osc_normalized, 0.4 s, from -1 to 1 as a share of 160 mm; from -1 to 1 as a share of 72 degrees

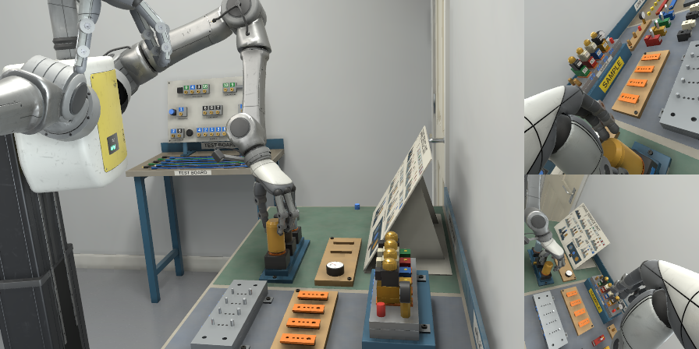R 263 -424 521, 0 0 -100, 94 34 0, 104, tips 9 -10 133, 25 112 135, 7 113 135, -11 113 131. L 481 -98 125, -2 -2 -100, -63 78 0, 45, tips 13 -19 134, 25 -81 135, 7 -80 135, -11 -43 71. Base. Camera 464 -1282 535, 0 97 -24, 100 -2 -8

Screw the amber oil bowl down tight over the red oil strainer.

[0.005, 0.010, 0.002, 0.000, 0.000, 0.000, -1.00, 0.000, 0.000, 0.000, 0.000, 0.000, 0.000, 0.000, 0.000, 0.000, 0.000, 0.000, 0.000, 0.011, 0.028, -0.004, 0.006, -0.001, 0.632, 0.19, 0.000, -0.009, -0.003, 0.000, 0.000, 0.000, 0.000, 0.000, 0.000, 0.000, 0.000, 0.000, 0.000, 0.000, 0.000]
